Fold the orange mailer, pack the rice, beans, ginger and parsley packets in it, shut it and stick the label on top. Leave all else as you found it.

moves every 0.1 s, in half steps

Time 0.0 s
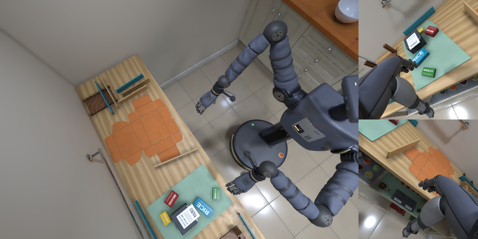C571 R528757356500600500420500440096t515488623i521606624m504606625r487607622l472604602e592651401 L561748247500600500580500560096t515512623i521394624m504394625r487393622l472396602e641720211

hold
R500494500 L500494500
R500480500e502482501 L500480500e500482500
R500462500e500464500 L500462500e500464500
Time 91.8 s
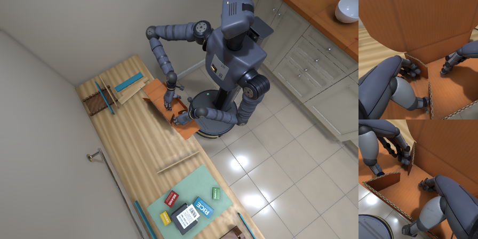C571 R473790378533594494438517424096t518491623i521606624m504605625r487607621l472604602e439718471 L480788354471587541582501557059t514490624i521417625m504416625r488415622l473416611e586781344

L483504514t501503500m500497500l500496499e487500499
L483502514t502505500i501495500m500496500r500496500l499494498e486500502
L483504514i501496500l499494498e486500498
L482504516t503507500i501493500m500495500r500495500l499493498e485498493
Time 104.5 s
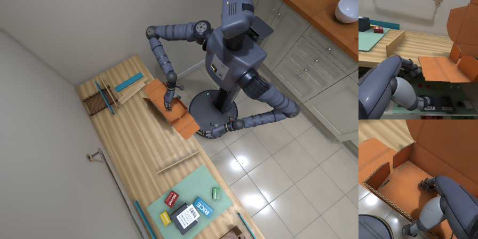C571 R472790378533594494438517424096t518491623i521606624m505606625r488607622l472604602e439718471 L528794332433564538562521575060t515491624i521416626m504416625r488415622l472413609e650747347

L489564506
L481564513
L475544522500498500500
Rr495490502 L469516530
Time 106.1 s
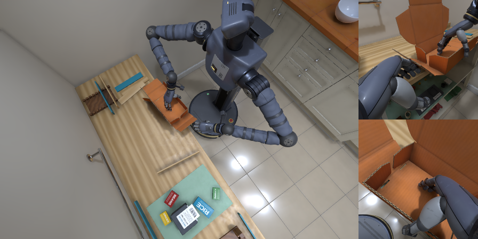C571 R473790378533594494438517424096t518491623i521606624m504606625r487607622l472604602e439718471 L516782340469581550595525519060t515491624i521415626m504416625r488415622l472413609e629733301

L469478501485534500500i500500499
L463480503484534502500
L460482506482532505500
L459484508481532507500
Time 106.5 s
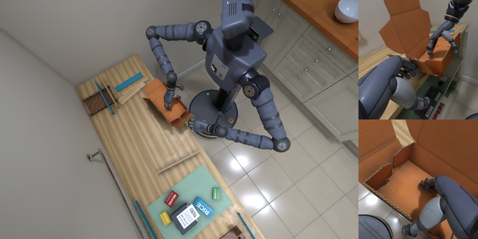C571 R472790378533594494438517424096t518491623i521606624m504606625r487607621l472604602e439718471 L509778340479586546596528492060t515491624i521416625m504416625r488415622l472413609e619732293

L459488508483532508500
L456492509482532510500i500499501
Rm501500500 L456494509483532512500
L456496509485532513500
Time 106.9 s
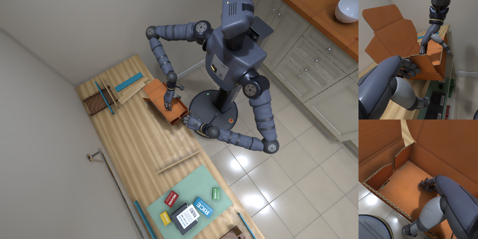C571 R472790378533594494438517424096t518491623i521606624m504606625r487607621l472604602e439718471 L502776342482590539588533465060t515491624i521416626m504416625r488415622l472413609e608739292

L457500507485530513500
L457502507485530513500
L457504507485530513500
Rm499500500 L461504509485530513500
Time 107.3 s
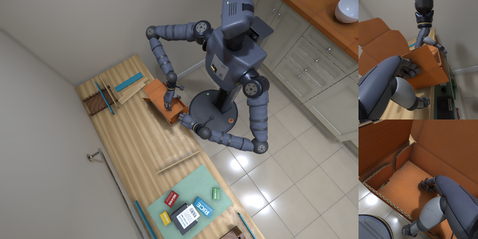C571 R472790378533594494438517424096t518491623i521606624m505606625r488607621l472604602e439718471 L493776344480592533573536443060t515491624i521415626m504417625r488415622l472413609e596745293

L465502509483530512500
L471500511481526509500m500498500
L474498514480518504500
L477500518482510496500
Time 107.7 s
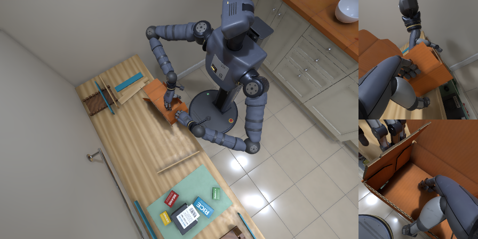C571 R472790378533594494438517424096t518491623i521606624m504606625r487607621l472604602e439718471 L489775346480595524560531426058t515491624i521418626m504418625r488415622l472413609e586747293

L475506522484504491500i500499500
L472514523481500494500
Rr496489504 L471520520477498503500t500499500i500497500m500499501r500502500l500502500
L469522515476496513500t500498500i499494500
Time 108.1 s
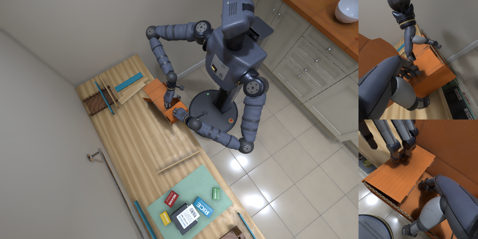C571 R473790378533594494438517423096t518491623i521606624m504606625r487607622l472604602e439718471 L484776350480597510559520422057t515490624i521421625m504416626r488416622l472414609e577747293

L471520511479498517500t500499500i499496500m500499500r500502500l500502500
L480514506486498511500t500498500i500497501m500501500
Rr496489503 Lm500502500
L494508499497498501500
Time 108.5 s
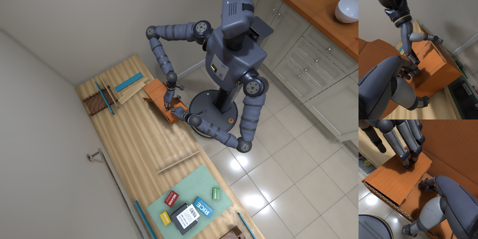C571 R472790378533594494438517424096t518491623i521606624m504606625r487607622l472604602e439718471 L481778351473596502558518421056t515489624i521417626m504418626r488417622l472416609e575749294

hold
Li500501500
hold
Li500501499
Li500502499
hold
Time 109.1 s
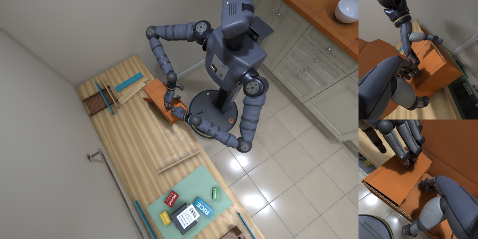C571 R472790378533594494438517424096t518491623i521606624m504606625r487607622l472604602e439718471 L481778351472596501559518421056t515488624i521417625m504418626r488417622l472416609e575749295

L494506499500500500500t500499500i500501500m500501500r500502500l500501500
L486512502492500507500t500494499i500503500m500502499
L478520505483498514500t500488499i500506500m500504499r500503500l500503500
Rr496490502 L477522507478498519500t501480497i500511500m500506499l500502500
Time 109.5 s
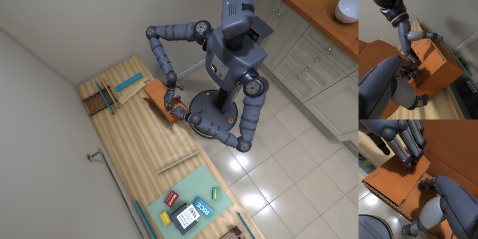C571 R472790378533594494438517424096t518491623i521606624m504606625r487607622l472604602e439718471 L479779351466594495558517420048t515483624i521419625m504420625r488420622l472417609e575750296

L477522507481498518500t501479496i500513499m500507499
L483514503489498510500t500509501i500499500m500499500
Lt499514502m500496501
Lt498515502i500494501
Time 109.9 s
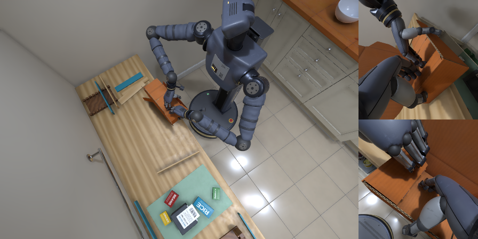C571 R473790378533594494438517423096t518491623i521606624m503606625r487607621l472604602e439718471 L476781352458590487557515419044t516481624i521423625m504423625r488421622l472419609e575753298

Rm501500501r497489504 Lt499505501
R502538514m501500501
Lt500497499
Li501501500
hold
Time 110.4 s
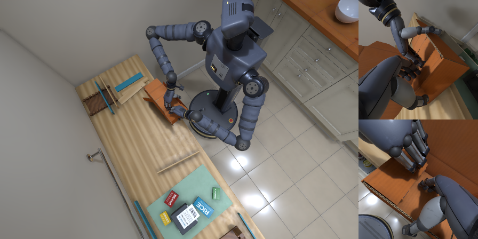C571 R472790378533594494438517424096t518491623i521606624m504606625r488607622l472604602e439718471 L476781352459590487557515419050t515485624i521419626m504421625r488421622l472419609e575753298

Li501502500
hold
Li500503499
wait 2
L496504498i501503500
Li501504500
hold
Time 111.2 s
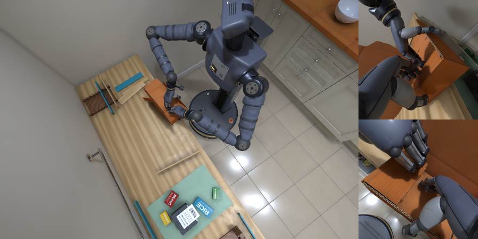C571 R472790378533594494438517424096t518491623i521606624m504606625r488607622l472604602e439718471 L476781352459590487557514419049t515485624i521420625m504421625r488421622l472419609e575753298

hold
Li500504500
hold
Rr496489503 Li500505500
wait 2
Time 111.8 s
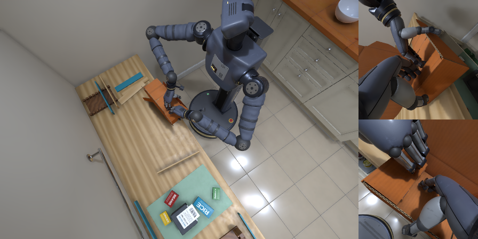C571 R472790378533594494438517424096t518491623i521606624m504606625r488607621l472604602e439718471 L476782352459590487557515419049t515485624i521421625m504421625r488421622l472419609e575753298

hold
Rm501500500 Li500505500
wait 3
Rm499500499
Rr495489504
Rm499500500 Li500505499
hold
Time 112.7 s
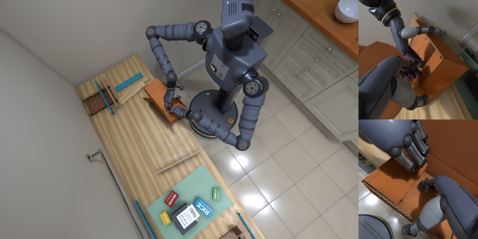C571 R472790378533594494438517423096t518491623i521606624m504606625r488607622l472604602e439718471 L476781352459590487557514419048t515485624i521422625m504421625r488421622l472419609e575753298

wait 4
Li500504500
hold
L493512497495500502500t500497500i500503500m500501500r500506500l500506500
Rr496489503 L488526497485498509500t501492500i500504500m500502500
L486532496481498513500
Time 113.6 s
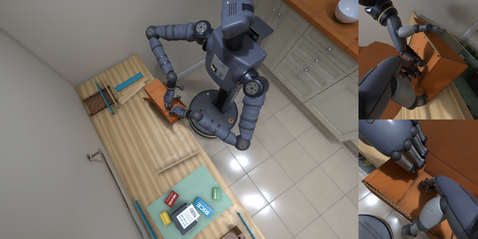C571 R472790378533594494438517423096t518491623i521606624m504606625r487607622l472604602e439718471 L476783352456588482557512419044t515482624i521423625m504422625r488425622l472423609e575754299

L489532495480496511500t500494500i500504500m500503500r500503500l500503500
L493528492483494503500t500495499i500505499m500503499r500504500l500504500
L496522489488494497500m500503499
L498518486493492492500t500496500i500505500m500503500r500503500l500503500
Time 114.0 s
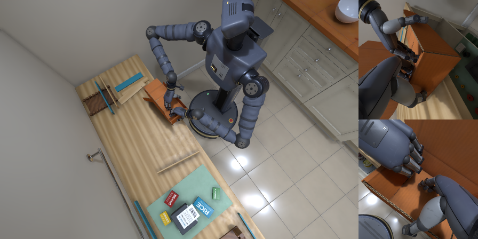C571 R472790378533594494438517423096t518491623i521606624m504606625r488607622l472604602e439718471 L475788350453583471560505420034t515475623i521427625m504426625r488430622l472428609e576758302

Rr495489502 L499516487497494488500t500496500i500504500
L499514493504496482500t500495499i500505500m500503500r500502500l500502500
L501512498512498477500t500494498i500506499m500504499r500503500l500503500
L500512500510498483500t500494499i500508499
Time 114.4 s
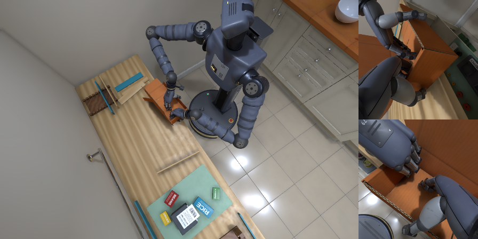C571 R472790378533594494438517423096t518491623i521606624m504606625r487607621l472604602e439718471 L476790349464589472563500422026t516470623i520427625m504429625r488432622l472430609e573757302

Rr496489504 Lt500495499m500503500r500502499
R496502498500500500500 L496502498499500502500t501495499i500509499m500503500r500503499l500501500
Rm501501501 L497502497t501493498i501510498m500504499l500502500
Rr499497501 Lt500491497i501510498m500504499r500501500
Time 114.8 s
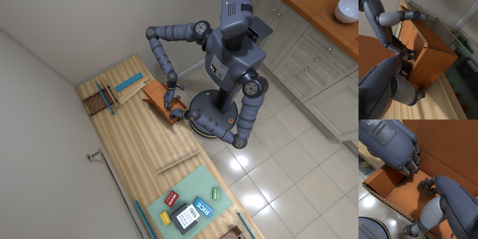C571 R472789378530595493437514424096t515491622i521606624m504606625r484599624l472604602e439719471 L476790349465590473563501422023t516468623i520430625m504431625r488435621l472432609e573757301

Rr501505499 Lt500489497i500510498r500501500
Rr501506498 Lt500488497i500511498
Rm499499499r501508498 Lt499489497m500503500l500501500
Rr502508497 Lt499493498i500509498m500502500
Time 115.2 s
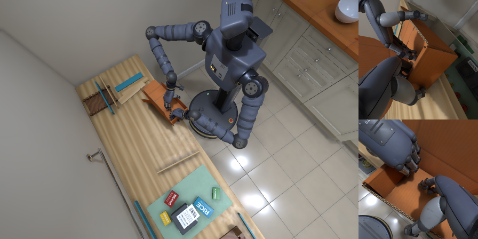C571 R472790378533594494438516424096t514492623i521606624m504606626r486602623l472604602e439718471 L476790348465590472563501422021t517468623i521430625m504432625r488435621l472434609e573757301

Rt500501500r502508498 Lt498497499i500506499m500501500
R500520504506498492500r502506498 L502506501502502496500t498501500i500504499m501500500
R503538512510496483500 L507508503506502492500t498501500m500499500
R507544514510498483500 L509512504512500483500t499500500i500502500m499500500
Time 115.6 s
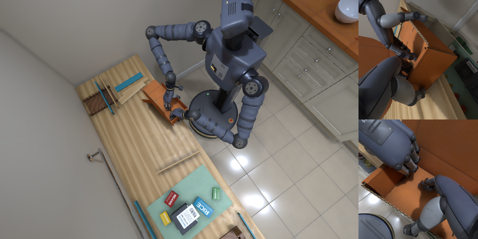C571 R472790378535593495439519423096t517493623i521606624m504607624r489609620l472604602e439718471 L477790349467591474563500422024t515469623i520429625m504431625r488436621l472434609e573756301

R508546512511498485500 L505516502517500477500t500503501i501500500m500499500r500498500l501498500
Rm498498502r498500502 L503516499518500475500t501494499i501506499m500503499r500501500l501499500
Rt496500500r498499502 L503514499516500479500t502485496i500511498m501505499
Rm497498502r497499502 L503512497511500485500t503478492i500515496m501508498
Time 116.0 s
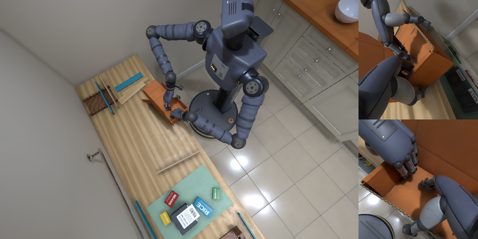C571 R472790379534594494438518424096t517492623i521606624m506607624r490609620l472604602e439718472 L478792351481597485563501422024t515468623i520429626m504431625r487434621l473433609e569755300

Rt495500500m497498502r497499502 Lt503476491i500517496m501508498r501504499
Rr496499502 Lt504476490i500517495m500509497r501505499
Rm497499502r496499502
Rm496499502r496498502
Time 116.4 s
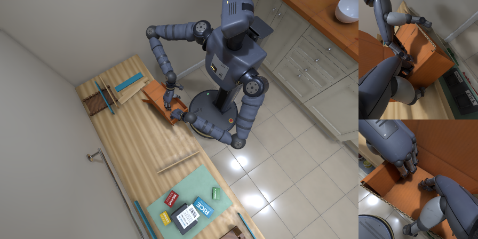C571 R472790378534594493438517424096t516492623i521606624m505606625r490608621l472604602e439718472 L478792350482598487563501422021t515466623i520430625m503431624r488434621l473433609e569754300

Rr495498502 L503512497m501508498
hold
Rm497499501r495498501
L503510497
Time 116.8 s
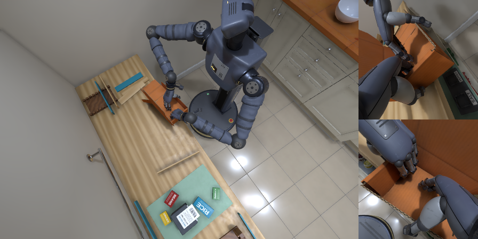C571 R472790378534594493438517423096t516491623i521606624m504606626r488608622l472604602e439718472 L479792350482598487563501422019t515465622i520431625m504432624r488435621l473433609e569754300

Rr495497501 L503510497
hold
Rm497499500 Lt503480492
Rt497502500 Lt503478492i501517496m501509498r500505499l500502500
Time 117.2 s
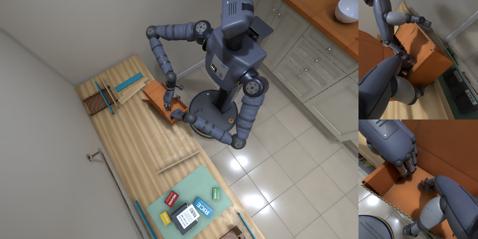C571 R472790378534594493438517423096t516491623i521606624m504606625r488608621l472604602e439718472 L479792350482598487563501422017t515464622i520431625m504433624r488435621l473433609e570754300

Rr495496501
Rm498499501r495496502 L503510499
Lt504477490i499516495m500509498l500502500
Rr495495502 L502510501
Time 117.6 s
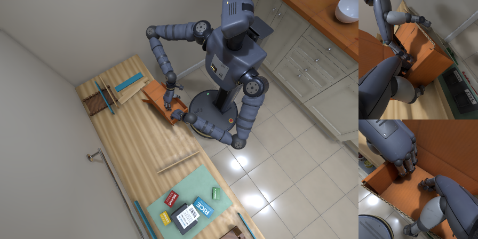C571 R472790378534594493439517423096t515492623i521606624m503606625r488608621l472604602e439718472 L479792350483598487563501422012t515462622i521435625m504436624r488437621l473436609e570754300

Rr495495502
Lt504478490i500514496r500504499l500502500
Rr495495503
Rm499500501
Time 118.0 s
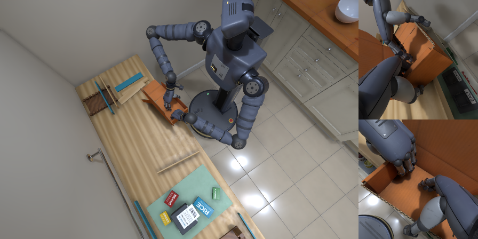C571 R472790378534594493439517423096t515492622i521606624m503606625r488608621l472604602e439718472 L479792349483598487563500422008t514461622i520438624m504438624r487439620l473438609e570754300

Rr495494503
Lt505479491i500511496m500505499r501503500l500501500
Rm499500501
Lt505478491m500506499l500501500
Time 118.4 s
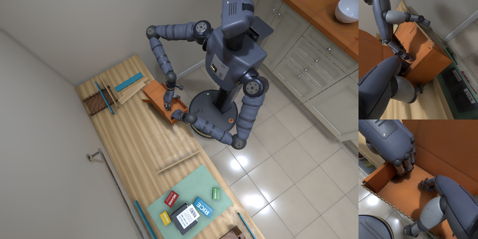C571 R472790378534594493439517423096t515492622i521606624m503606625r488608621l472604602e439718472 L480792349484598487563500422004t514459621i520440624m504440624r488441621l473439609e570754300

Li500511497r500504499l500501500
Rr495493503 Lm501506498l500501500
hold
Li500511496
hold
Rm500500501r495492503
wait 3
Rm500501500
Rr494492503
hold
Rr494491503 L495504498500500500500t506478490m500506497r500504498
hold
hold
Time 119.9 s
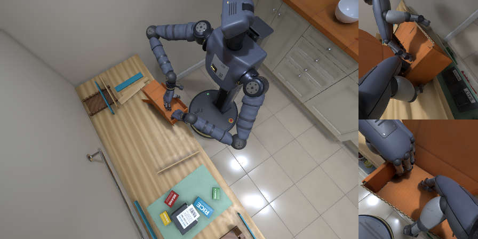C571 R472790378533594493439517423096t515492622i521606624m504606625r488608621l472604602e439718472 L479792349483598486563500422004t515459622i521440625m504440624r487441621l473440609e570754300

L496504500501500498500
L495504498
Rr494490503 L495504498500500500500
Rm500502500
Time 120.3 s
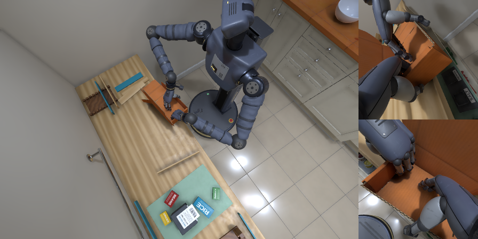C571 R472790378533594494439517423096t515492622i521606624m504606625r488608621l472604602e439718472 L479792349483598486563500422004t515459622i521440625m504440624r487441621l473440609e570754300

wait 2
Lt503488496i500506498m500504499r500502499
Rm501502500r494489504 Lt500499500i500501500m500501500r500501500
Lt500501500i500499500m500499500r500499500l500498500
Lt500502500i500498500m500498500r500498500
Ll500498500
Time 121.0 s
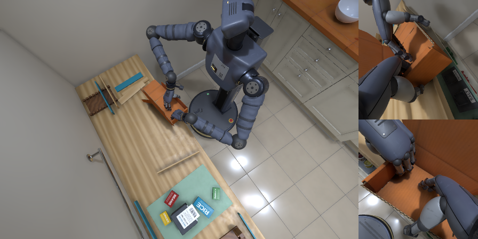C571 R472790378533594494439517423096t515492622i521606624m504607625r488608621l472604602e439718472 L480792349483598486563500422008t514461623i521438625m504438625r487439621l473439609e570754300

Rr493488504
L495502498497500503500m500500499
L494502499490500513500
L491502500484500521500
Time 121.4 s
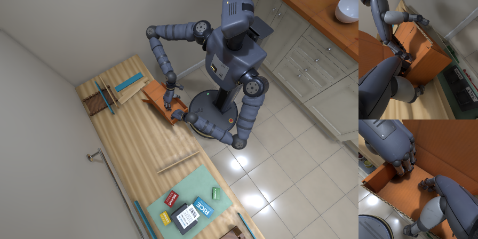C571 R472790378533594494439517423096t515492622i521606624m505607625r488608621l472604602e439718472 L479792349481597484563500422010t514462623i521437625m504438624r487439621l472438609e571754300

Rm499499500r493488504 L490498498480500524500i500501499m500501500
L489496495480500524500t500499499i500503499
L487496494480500524500t500498499i500502500
Rr493487504 L489500495485502519500t500505501i500501501m500503501r500503501l500505500
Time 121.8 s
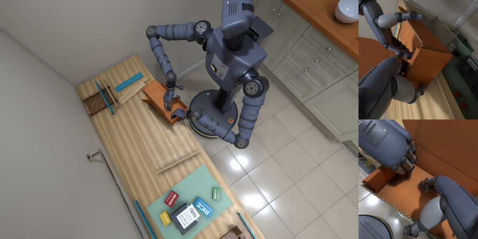C571 R472790378533594494439516423096t515492622i521606624m504607625r488608621l472604602e439718472 L477790348462587469563500422009t515463623i521439624m504439624r487439621l472438609e575757301

L491504496491502509500t500505502i500501501
L493508497i500503501m500503501r500504500l500506500
L495514498500500500500t500502501i500504500m500504500r500505500l500506500
L495518498i500505500m500505500r500505500l500504500
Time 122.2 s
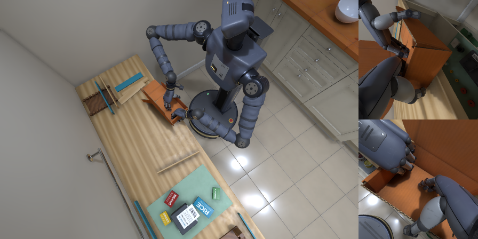C571 R472790378533594494439516423096t515492622i521606624m504607625r488607622l472604602e439718472 L477791348457584466562500422012t515468625i521441626m504442625r487443622l472445610e577758302

L495522496t500499500i500501500m500501500r500505500l500501500
L497520497t501488497i499505498m500502499r501502499
Rr493487503 L498514495t502477491i499510495m500504497r501504499
Lt503470487i499515493m500507496r501505498
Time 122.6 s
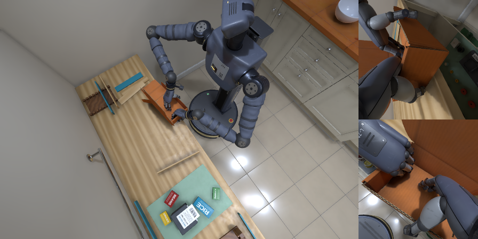C571 R472790378533594494439516423096t515492623i521606624m504607625r487607622l472604602e439718472 L477793348456583466562500422005t515464624i521444625m504444625r487446622l472446610e577759303

Rr494487503 Lt504473488l501501499
Li499515494m501507497r501506497l501503499
Rr494487504
Li500515494
hold
Rm501500500
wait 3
Rm499500500
Rr494487505
hold
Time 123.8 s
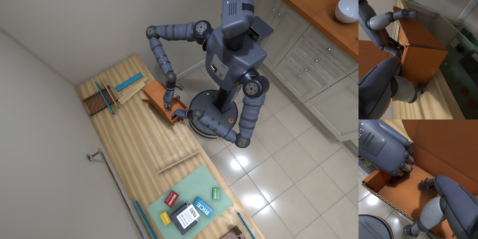C571 R472790378533594494439517423096t515492623i521606624m504606625r487607621l472604602e439718472 L477793348457583466562500421004t515464623i520445625m505445625r488446622l472446609e577758303

hold
hold
hold
hold
Rr493487503
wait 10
Rr494488503
hold
hold
hold
hold
hold
hold
Rm501500500
hold
hold
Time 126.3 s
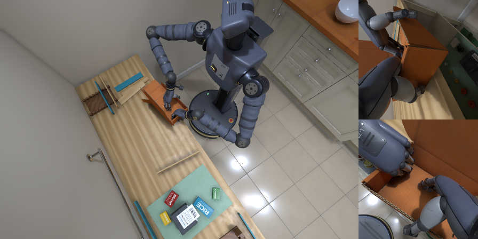C571 R472790378533594494439517423096t515492623i521606624m504606625r487607621l472604602e439718472 L477793348457583466562500421004t515464623i520445625m505445625r488446621l472446609e577758303

hold
Rm499500500
Rr494487504
hold
hold
hold
hold
hold
Rr494487505
hold
hold
hold
hold
Rr493488503
hold
hold
hold
hold
Rr494488503
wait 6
Lt502474488i500514494m500506497r500505498l500502499
hold
hold
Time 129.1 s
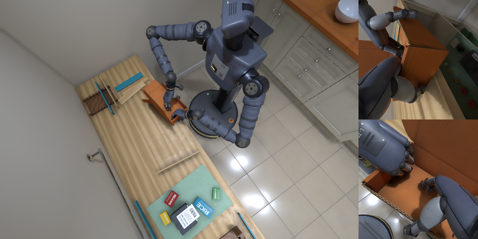C571 R472790378533594494439517423096t515492623i521606624m504606625r487607621l472604602e439718472 L477793348457583466562500421004t515464623i521445625m504445625r487446622l472447609e577758303

Li499512495r501505498
hold
hold
hold
Rr493488503
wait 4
Rm501500500r494488504
hold
Rm501500501
hold
hold
Rm499500500r494487505
hold
hold
R507544514
R505532513511498485500 L499512497
